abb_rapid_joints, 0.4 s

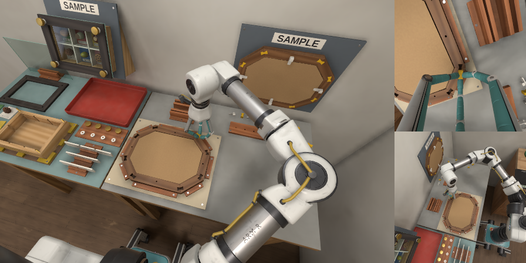R joints 129 40 -105 90 -72 91 -80, 599 -145 908, 0 0 -100, 62 -79 0, 6, tips 0 -8 199, 9 6 199, -8 5 199. Torso joints 172. Base. Camera 186 -238 1583, 53 13 -84, 25 -97 1
MoveAbsJ [129.2,40.3,-105.1,90.2,-71.6,91.4,-80.4], vmax, fine, tool0;
g_MoveTo 6.0;
Set_thumb [0.0,-8.0,199.2];
Set_index [8.9,5.7,198.9];
Set_middle [-8.2,5.0,198.8];
Set_torso [172.0];
Set_base [0.0,0.0,0.0];

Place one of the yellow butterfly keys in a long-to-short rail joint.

MoveAbsJ [128.0,38.9,-105.1,89.8,-72.2,90.3,-80.1], vmax, fine, tool0;
g_MoveTo 0.0;
Set_thumb [0.0,-0.5,196.7];
Set_index [-0.2,-1.3,194.9];
Set_middle [0.2,-0.7,195.0];
Set_base [0.0,0.2,0.0];
